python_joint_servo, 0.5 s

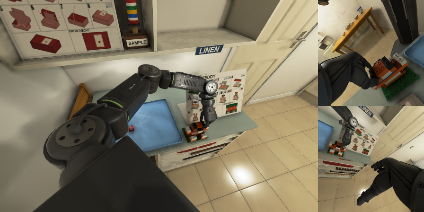R joints 5 99 27 142 101 -72 35, 351 -241 366, 0 0 -100, 92 39 0, 81, tips 13 -10 103, 18 89 104, 3 90 105, -11 90 102, -24 88 86. L joints 82 30 -99 73 125 -73 -92, 504 89 107, 0 0 -100, 59 81 0, 17, tips 12 -19 104, 12 -59 105, 6 -38 52, -8 -36 47, -18 -35 43. Torso joints 703. Base. Head 43 49. Camera 109 52 611, 48 45 -75, 68 -73 0
right.servo_j([0.096, 1.720, 0.478, 2.472, 1.758, -1.250, 0.613])
right.gripper.move(0.081)
right.move_thumb(0.013, -0.010, 0.103)
right.move_index(0.018, 0.089, 0.104)
right.move_middle(0.003, 0.090, 0.105)
right.move_ring(-0.011, 0.090, 0.102)
right.move_little(-0.024, 0.088, 0.086)
left.servo_j([1.427, 0.515, -1.726, 1.272, 2.185, -1.281, -1.613])
left.gripper.move(0.017)
left.move_thumb(0.012, -0.019, 0.104)
left.move_index(0.012, -0.059, 0.105)
left.move_middle(0.006, -0.038, 0.052)
left.move_ring(-0.008, -0.036, 0.047)
left.move_little(-0.018, -0.035, 0.043)
torso.move(0.703)
base.move(0.000, 0.000, 0.000)
head.move(0.749, 0.849)

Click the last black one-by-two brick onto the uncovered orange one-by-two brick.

right.servo_j([0.099, 1.718, 0.479, 2.475, 1.760, -1.253, 0.615])
left.servo_j([1.463, 0.551, -1.710, 1.327, 2.190, -1.307, -1.578])
left.gripper.move(0.030)
left.move_thumb(0.012, -0.011, 0.104)
left.move_index(0.012, -0.069, 0.105)
left.move_middle(0.006, -0.037, 0.057)
left.move_ring(-0.008, -0.034, 0.050)
left.move_little(-0.018, -0.034, 0.045)
head.move(0.747, 0.849)
